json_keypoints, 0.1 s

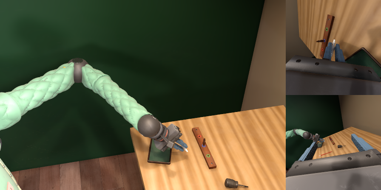R 802 -426 1108, 47 88 -7, 88 -47 -4, 110. L 834 58 874, 69 -14 -71, -71 6 -70, 12. Camera 322 -839 1981, 27 73 -63, 93 -36 -1
{"right": {"points": [745.7, -531.8, 1116.2, 744.5, -395.5, 1110.5, 859.1, -456.7, 1105.0]}, "left": {"points": [751.0, 74.6, 959.2, 822.6, 59.0, 862.9, 845.1, 57.1, 885.1]}}

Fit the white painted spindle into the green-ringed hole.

{"right": {"points": [745.7, -531.6, 1115.9, 744.4, -395.2, 1110.2, 859.0, -456.3, 1104.8]}, "left": {"points": [770.1, 66.4, 955.2, 849.0, 52.4, 865.3, 860.6, 43.6, 879.1]}}
